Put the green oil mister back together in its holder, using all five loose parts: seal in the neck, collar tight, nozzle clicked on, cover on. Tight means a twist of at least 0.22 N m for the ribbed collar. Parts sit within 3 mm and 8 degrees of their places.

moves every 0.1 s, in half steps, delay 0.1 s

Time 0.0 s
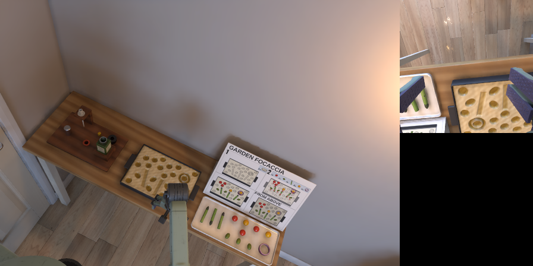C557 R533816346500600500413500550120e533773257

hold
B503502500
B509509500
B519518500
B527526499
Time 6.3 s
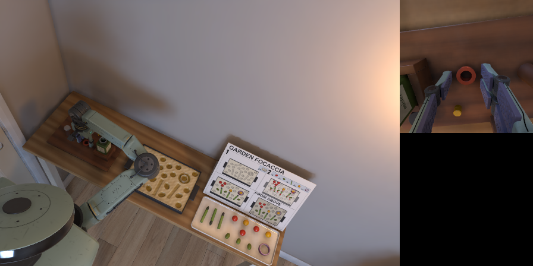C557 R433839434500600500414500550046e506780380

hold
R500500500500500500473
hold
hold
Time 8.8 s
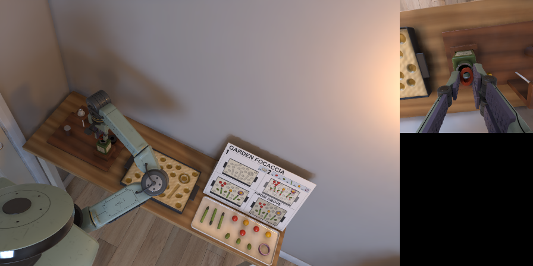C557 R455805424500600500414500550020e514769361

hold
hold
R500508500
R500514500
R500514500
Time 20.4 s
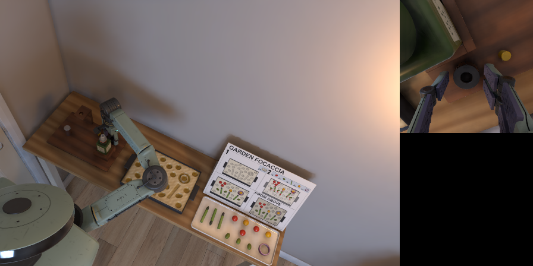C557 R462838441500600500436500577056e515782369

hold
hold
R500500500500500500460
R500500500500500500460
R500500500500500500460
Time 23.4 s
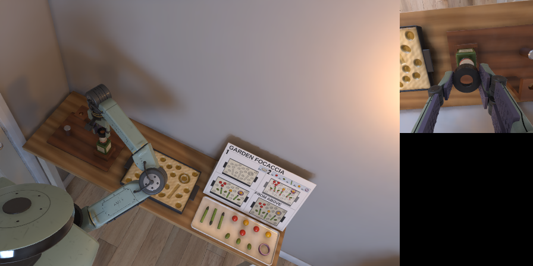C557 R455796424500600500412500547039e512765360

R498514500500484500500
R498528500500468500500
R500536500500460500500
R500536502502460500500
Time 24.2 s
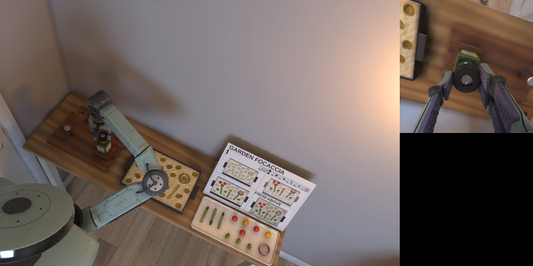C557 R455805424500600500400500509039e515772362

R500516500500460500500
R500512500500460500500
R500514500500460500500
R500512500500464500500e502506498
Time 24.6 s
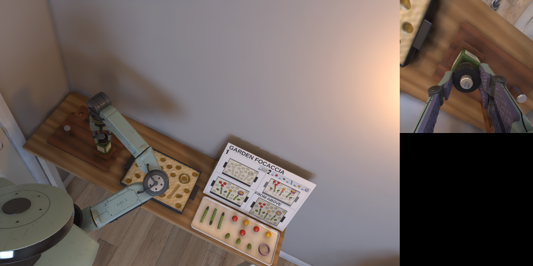C557 R455808424500600500402500480039e516775363

R500510502500476500500e501496494
hold
hold
hold
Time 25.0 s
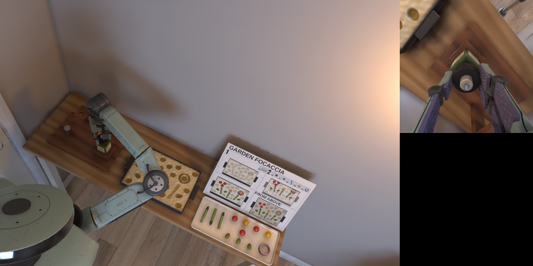C557 R455808424501600500407501463039e515775363

R500510502500546502500
R500510502500590502500
R500510500500610502500
R500510500500610500500
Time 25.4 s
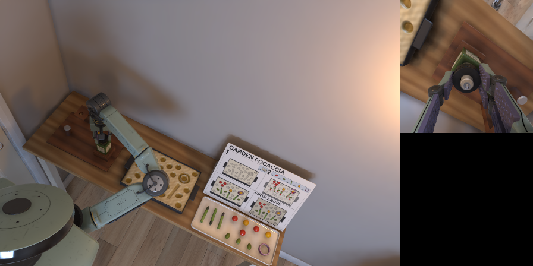C557 R455808424500600500400500492039e515772361

R500508500500614500500e496474483
R500504502500612500500e495480489
R500504502500610500500e500494496
R500502502500610500500e500498498
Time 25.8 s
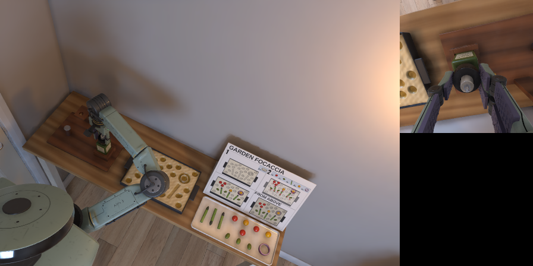C557 R455809424500600500425500566039e514765358

R500502502500608500500e502502500
R500502502500610500500e502504500
R500504502500610500500e500500498
R500504500500610500500e502506500
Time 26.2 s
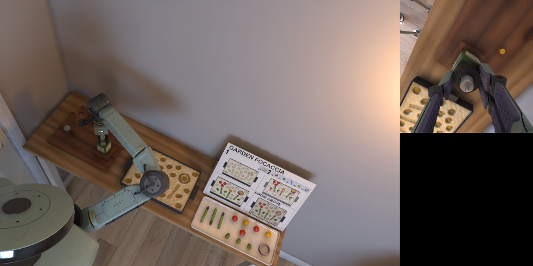C557 R455809424500600500493500600039e514765358

R500504500500610500500e502502498
R500502502500610500500e502502500
R500502502500612500500e502504502
R500502502500610500500e502502500
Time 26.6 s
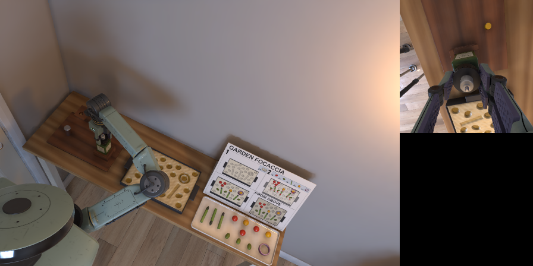C557 R455810424500600500566500575039e514765358

R502502502500612500500e502504500
R502502500500610500500e502502498
R500502500500608500500e502504500
R500502500500608500500e498494496
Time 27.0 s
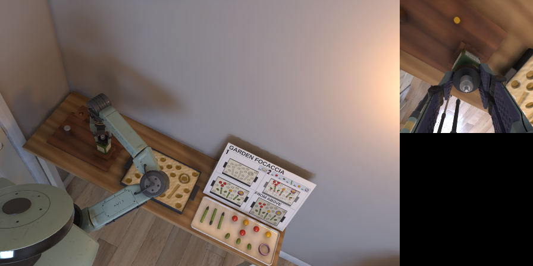C557 R455810424500600500600500505039e514766358

R500502502500610500500e498496498
R500502502500610500500e502502500
R500502502500610500500e500500500
R500502500500610500500e502504500
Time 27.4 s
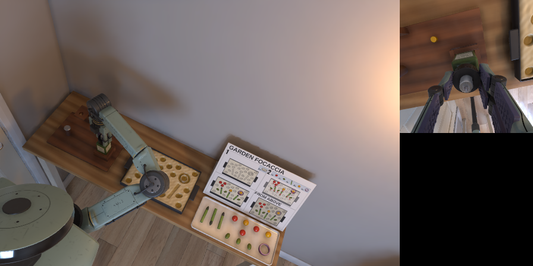C557 R455810424500600500574500433039e514765357

R500502500500610500500e500500498
R500502502500610500500e502502500
R500502502500608500500
R500502502500600500500e489470485
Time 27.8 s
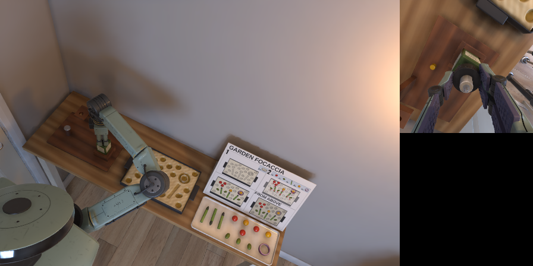C557 R455810424500600500504500400039e514765357

R500502500500564500500
R500502500500526500500
hold
hold
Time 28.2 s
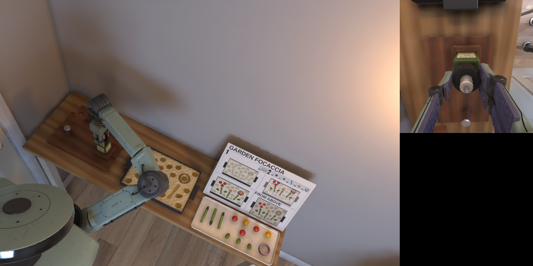C557 R455810424500600500457500410039e512761355

R500502502500498500510
hold
hold
hold
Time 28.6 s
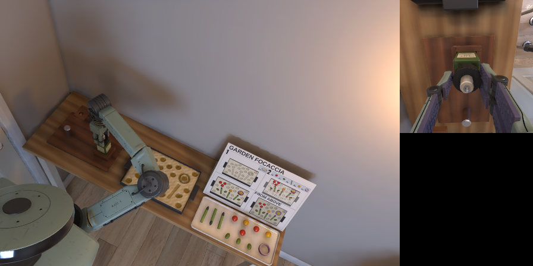C557 R455810424500600500457500410046e512761355

R500500500500492500500
R500500500500454500500
R500500500500412500500
R500500500500388500500
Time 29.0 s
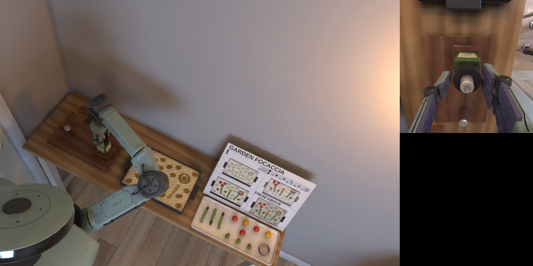C557 R455810424500600500469500405050e513762356

R500500500500386500500e515556528
R500500500500388500500
R500502500500386500500e505524513
R500500500500384500500
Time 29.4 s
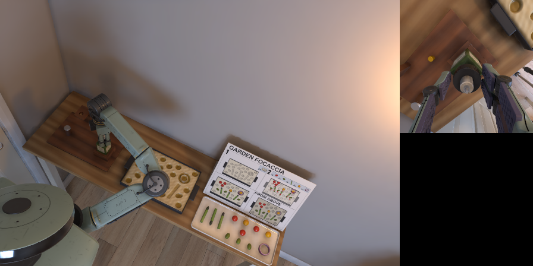C557 R455810424500600500548500412050e516773361

R500500498500386500500e500500500
R500500500500388500500e500498498
R500500500500386500500e498494498
R498500500500384500500e498496500
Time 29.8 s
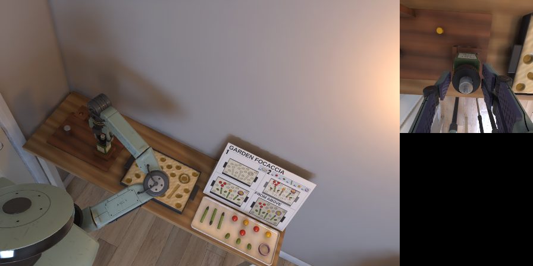C557 R455810424500600500597500476050e516774362

R500500500500386500500e500498498
R500500500500386500500e500494496
R500500500500384500500e502506502
R500500500500384500500e500500500
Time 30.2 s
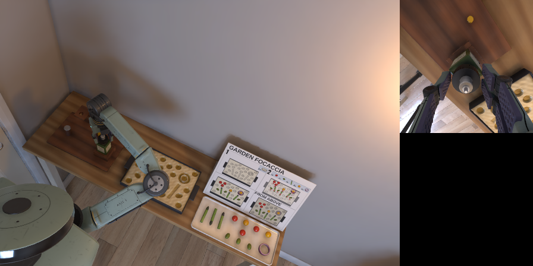C557 R455810424500600500583500556050e515774362

R500500500500386502500e500504502
R500498500500384500500e500498498
R500500500500384500500e500496496
R500500500500386500500e500500500
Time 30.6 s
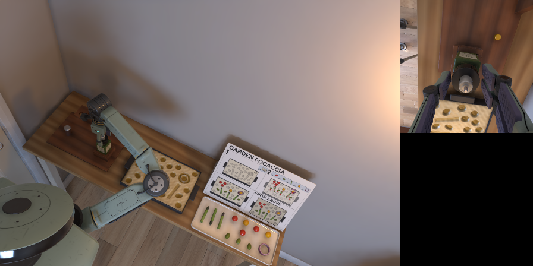C557 R455810424500600500513500599050e516774362

R500500500500384500500e500502502
R500500500500384500500e502506502
R500500500500392500500e498492496
R500500500500432500500e499486492
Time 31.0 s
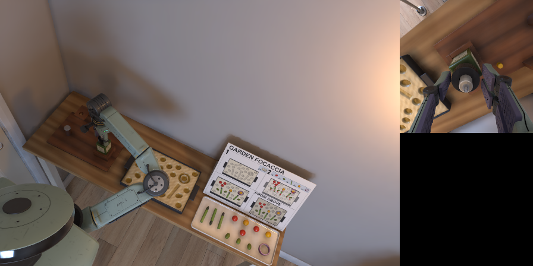C557 R455810424500600500436500577050e516774362

hold
hold
R500500500500500500486
hold
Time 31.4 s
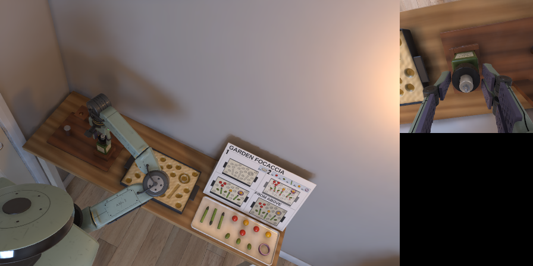C557 R455810424500600500416500554050e515773361

hold
hold
hold
hold
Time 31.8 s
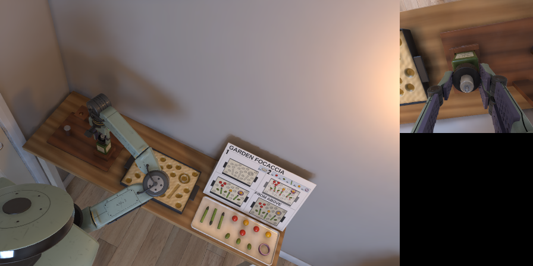C557 R455810424500600500416500554040e515773361

R500500500500508500493
R500500500500544500504
R500500500500584500500
R500500500500604500500
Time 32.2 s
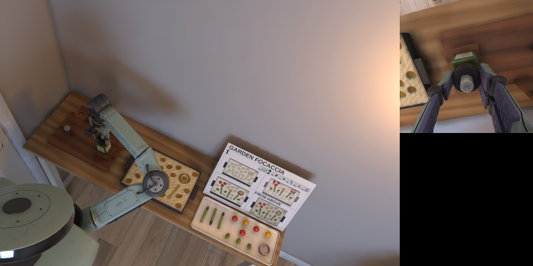C557 R455810424500600500423500564040e515771361

R500500500500604500500e495478487
R500500500500606500500e498492496
R500500502500608500500e500500500
R500500502500608500500e502506502
